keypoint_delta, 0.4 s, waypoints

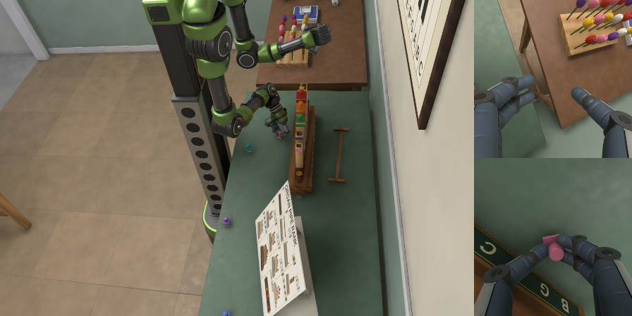R 5 1446 1367, 0 100 0, -69 0 72, 9, tips 0 -13 145, 12 12 146, -12 14 146. L 214 1191 1683, -18 86 48, 51 -34 79, 46, tips 0 32 146, 12 -31 146, -12 -31 147. Base. Camera 1481, -11 76 64, 99 14 0

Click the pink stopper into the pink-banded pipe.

R501467503495499507506499494t500508496i500492497m500494497 L500500500497501497502498504t500500500i500500500m500499500 B500500500
